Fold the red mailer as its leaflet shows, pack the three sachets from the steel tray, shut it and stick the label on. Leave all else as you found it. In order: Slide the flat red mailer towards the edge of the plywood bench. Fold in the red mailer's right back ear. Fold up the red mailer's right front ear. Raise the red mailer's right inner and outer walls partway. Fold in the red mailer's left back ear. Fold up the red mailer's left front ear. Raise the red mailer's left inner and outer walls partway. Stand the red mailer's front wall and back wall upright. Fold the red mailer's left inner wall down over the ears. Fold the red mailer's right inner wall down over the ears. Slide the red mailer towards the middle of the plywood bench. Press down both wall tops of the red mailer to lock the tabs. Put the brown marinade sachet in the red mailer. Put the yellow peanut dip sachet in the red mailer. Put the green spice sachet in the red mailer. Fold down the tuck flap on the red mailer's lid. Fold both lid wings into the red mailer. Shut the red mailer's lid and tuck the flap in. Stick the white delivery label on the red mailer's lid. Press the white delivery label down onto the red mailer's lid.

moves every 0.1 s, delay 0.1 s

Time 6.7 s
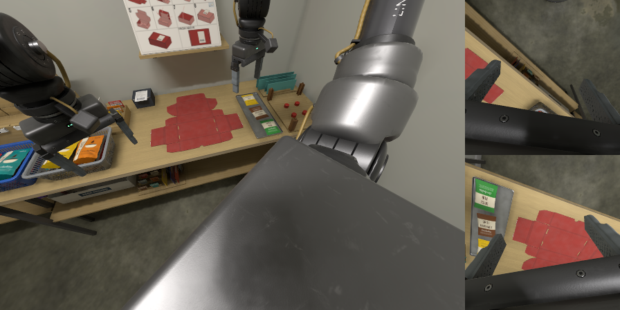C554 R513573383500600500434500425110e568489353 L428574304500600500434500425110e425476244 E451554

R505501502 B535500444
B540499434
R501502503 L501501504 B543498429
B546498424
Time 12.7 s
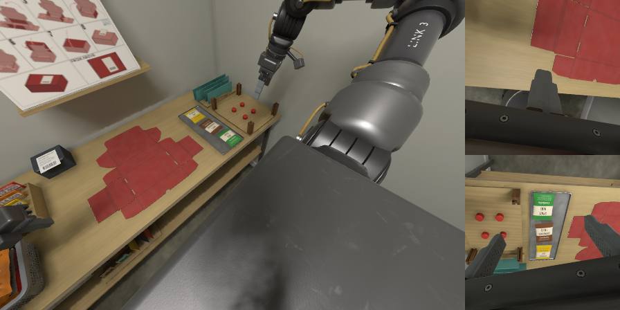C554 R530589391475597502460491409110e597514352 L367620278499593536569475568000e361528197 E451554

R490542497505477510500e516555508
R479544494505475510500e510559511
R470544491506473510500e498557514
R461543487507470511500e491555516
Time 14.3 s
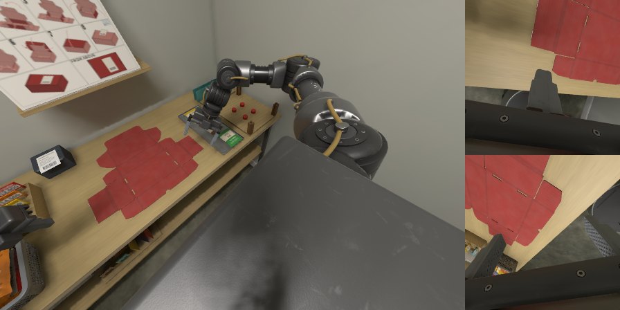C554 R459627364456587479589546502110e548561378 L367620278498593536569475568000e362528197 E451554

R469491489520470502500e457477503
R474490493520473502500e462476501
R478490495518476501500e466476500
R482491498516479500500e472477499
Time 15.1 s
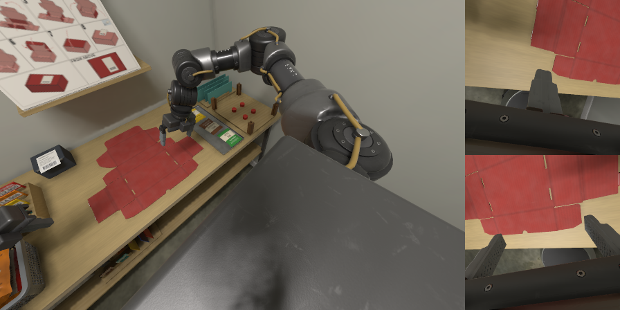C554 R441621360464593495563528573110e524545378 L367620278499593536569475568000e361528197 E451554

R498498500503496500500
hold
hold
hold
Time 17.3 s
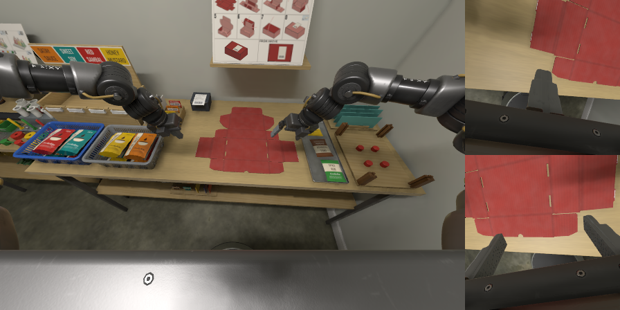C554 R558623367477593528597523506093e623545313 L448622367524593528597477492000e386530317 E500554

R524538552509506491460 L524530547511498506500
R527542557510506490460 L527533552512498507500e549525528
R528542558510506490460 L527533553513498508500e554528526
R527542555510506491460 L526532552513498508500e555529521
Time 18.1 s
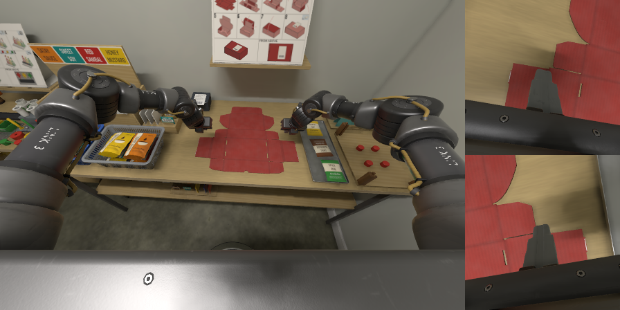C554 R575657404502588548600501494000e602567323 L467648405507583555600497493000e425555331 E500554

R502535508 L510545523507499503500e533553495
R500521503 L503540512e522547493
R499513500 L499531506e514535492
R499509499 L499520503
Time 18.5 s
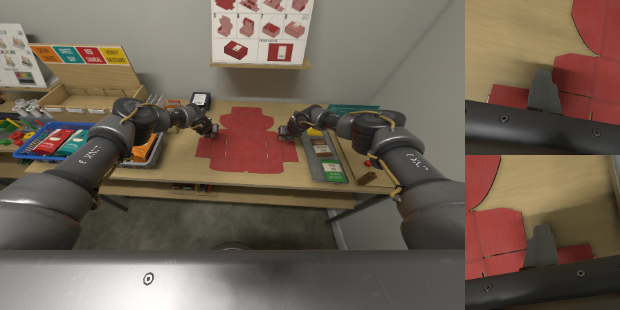C554 R576667406503587550600500494000e596575323 L470664412504580560600500494000e436573329 E500554

R500508499 L500513500
L501509500
L500509501
L500507502
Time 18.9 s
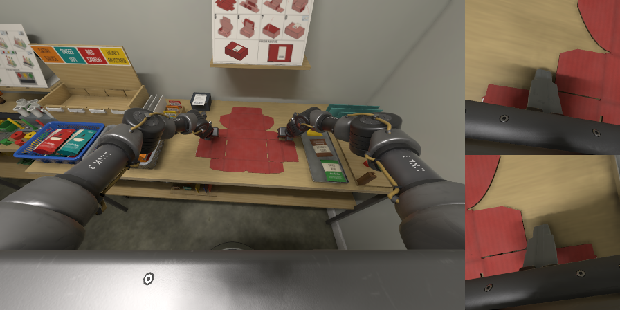C553 R576668407503586551600500494000e596576324 L470668413504580561600500494000e437577329 E500554

hold
hold
R494504497 L502504499
R488502493498500500500 L504501496499501501500
R486501485496500500500 L504501488496501500500
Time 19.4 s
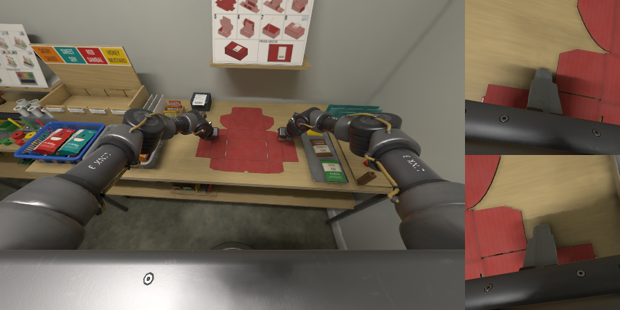C554 R576668406504586551600500493000e596575323 L470668412503579561600500494000e437576329 E500554

R487501477494500501500 L502501478494501500500
R491502466492500501500e511492498 L497502465490500500500
R492502458489500501500 L493502456486500501500
R493503454487500501500 L492503452483500501500
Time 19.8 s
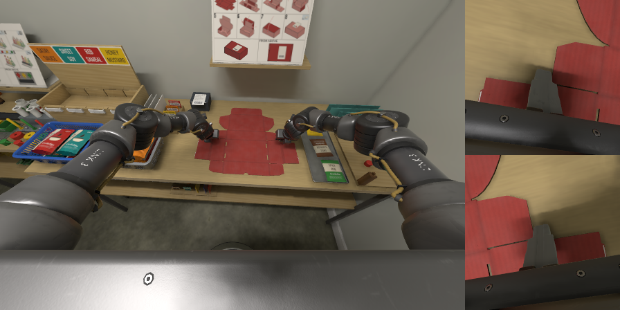C554 R571668397504590544600500493000e600572323 L470667403503585553600500494000e431571330 E500554

R493503454486500501500 L491504451482500501500
R493503454485500501500 L491504451480501501500
R491502454484500501500 L490504451478501502500
R490503453482500501500 L489504454477500502500
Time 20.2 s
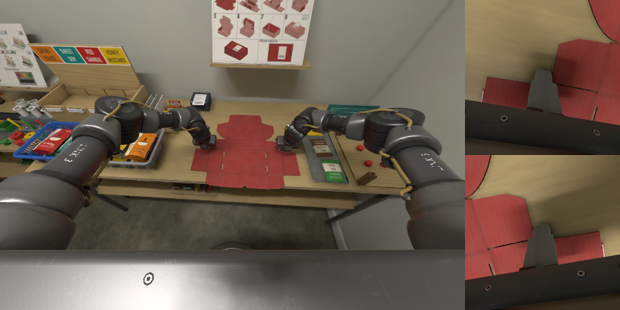C554 R568668379502596527600500493000e604570321 L467668384503595532600500493000e424567330 E500554

R490503454481500501500 L490503458478500502500
R491502463483500501500 L492503468481500501500
R494502474486500501500 L494502478485500501500
R496502487492500501500 L497501488
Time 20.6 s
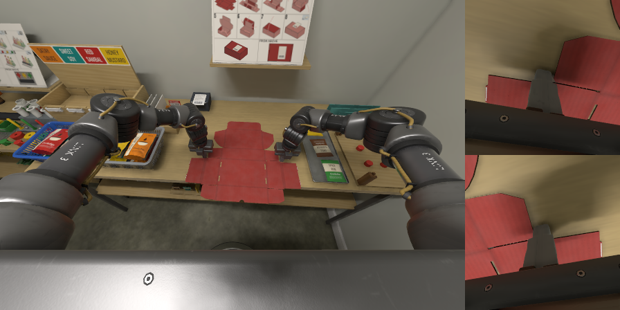C554 R565669363501600505600500493000e601570322 L463669370501600505600500493000e426567330 E500554

R499500495 L498500496
R501493502 L497493503499500500500
R504483507 L496483507
R503469510 L498469510e499475504
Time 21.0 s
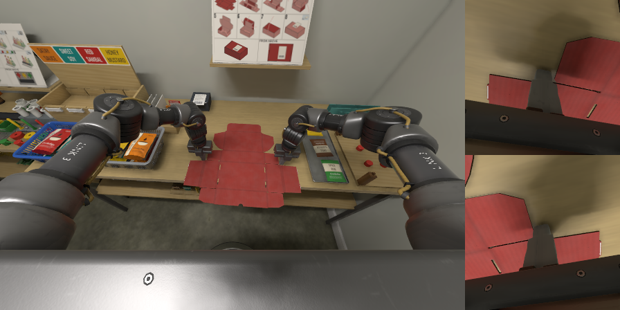C554 R565667361500600500600500493000e601568323 L462667368500600500600500493000e426565331 E500554

R501459508e504471504 L500460508
R499453507e504466503 L502453507
R498454505e500463505 L503454504
R498462504e499468504 L503461504
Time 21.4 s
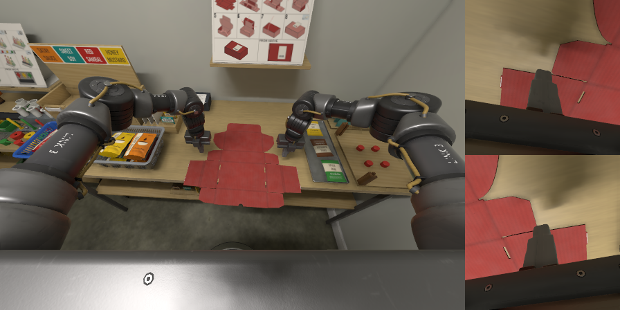C554 R565652365500600500600500493000e603556324 L462652371500600500600500493000e425553332 E500554

R498472503e498474503 L502472503
R499485501e499485501 L501485502
hold
hold
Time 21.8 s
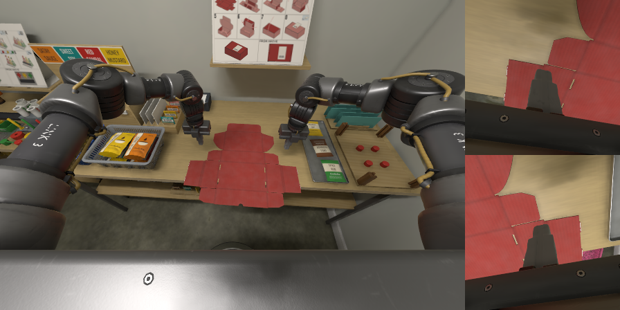C554 R565642365500600500600500493000e603549325 L463642373500600500600500493000e425548332 E500554

hold
hold
R500500500 B497500500
B490500500
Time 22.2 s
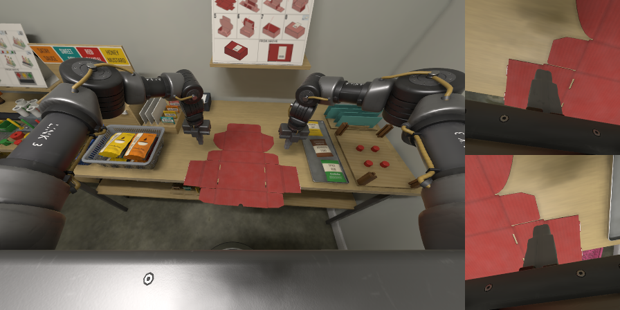C554 R565642365500600500600500493000e602549324 L463642372500600500600500493000e425548331 E500554

B485500501
B487500501
hold
hold
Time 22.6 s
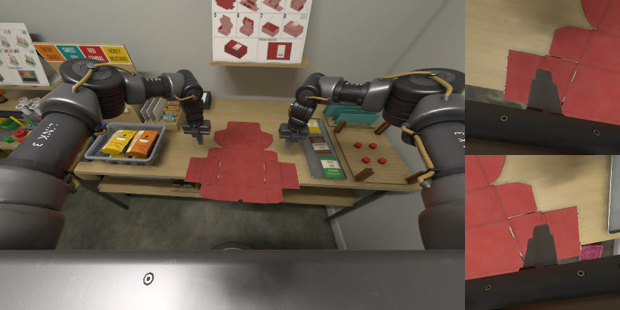C553 R565641366500600501600500493000e602549326 L463641373500600500600500493000e424548334 E500554

hold
hold
hold
hold
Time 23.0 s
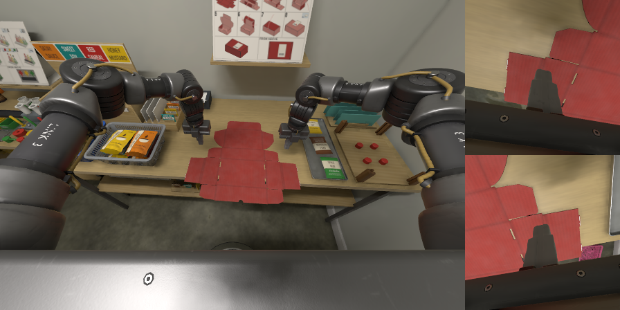C554 R565642365500600500600500493000e602549324 L463642372500600500600500493000e425548331 E500554

hold
hold
hold
R501505503502499506500 L508504496499492499540
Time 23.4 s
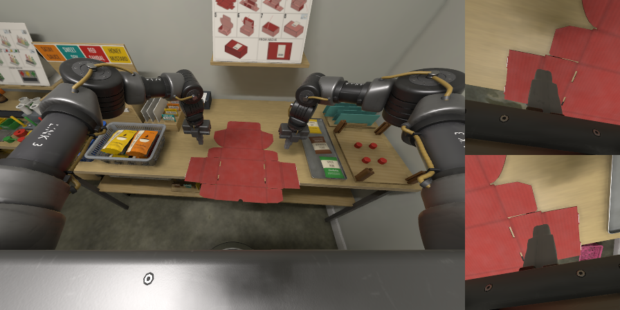C554 R565642365500600500600500493000e602549324 L463642372500600500600500493000e425548332 E500554

R502509504506498513500 L516507488498483498540
R504514506510497521500 L528512479496472497540
R505517508512496528500 L536515475495464496540
R505519510514496531500 L541518473494458495540
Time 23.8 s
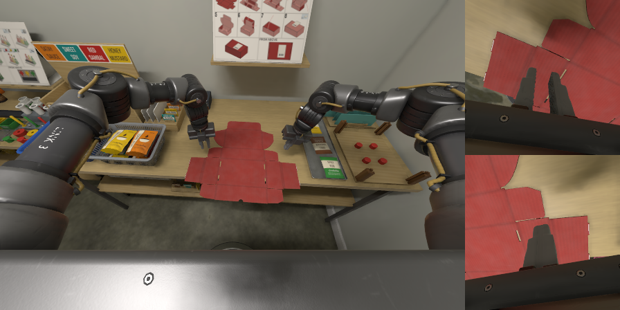C554 R565647368475596510597525498000e618556316 L473646366505600496596496527033e427554332 E500554

R505520512514496532500 L540518474494457495537
R505526511514496531500 L539518474494458495500
R505532510514496529500 L538518474495458495500
R505533505510498519500 L540519474495458495500
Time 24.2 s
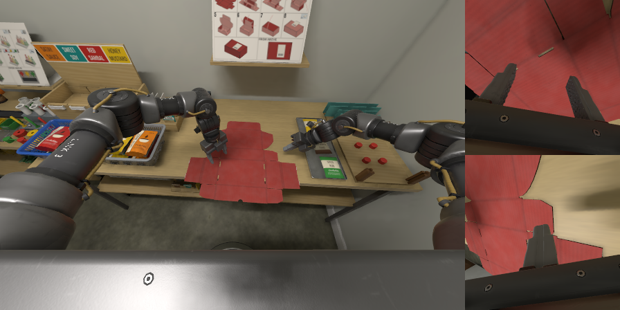C554 R567657372438575523578561511000e629573304 L488653355514599494565495576070e429566331 E500554

R503527502505499509500 L540519475494459495500
R500516501 L536520477494462495500
L530522480496468496500e510527492
L520524486497478497500
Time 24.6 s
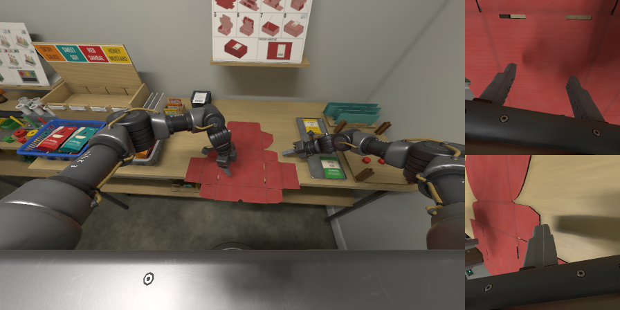C554 R568665373432569526573566515000e627580302 L503662346523597497518499598070e432579327 E500554

L509523493499489499500
L502519498499495499500
L500513501500499499500
L499507501503500500500
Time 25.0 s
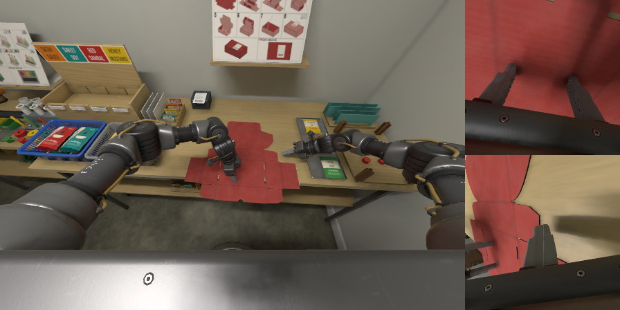C554 R568665373432569526573566515000e627580302 L505668345525597498508500600070e434584326 E500554

L499507500506500500500
L499506500510500500500
L499506500513500499500
L499505500515500499500
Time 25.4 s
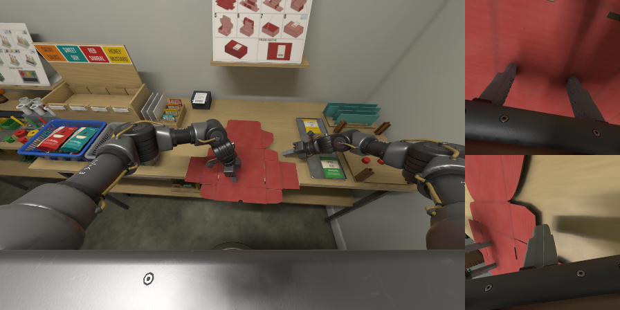C554 R568665373432569526573566515000e627580303 L505668345525596509508489599070e431585326 E500554

L499505500515500499500
L499506501513500499500
R498501502 L499506501510500499500
R487502502
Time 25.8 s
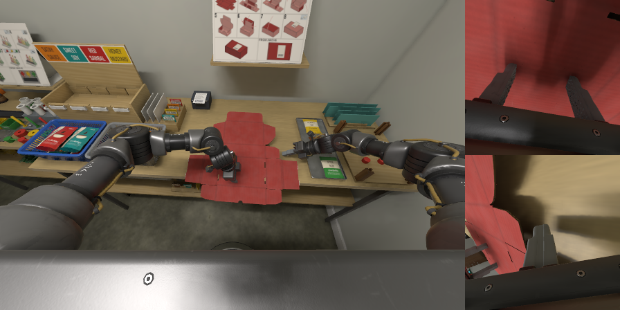C554 R568665373433569526573566515000e627580303 L505666345527593524507473596070e427587325 E500554

R476502503
R480492500500501497500
R491480497500502494500
R494468493499503491500
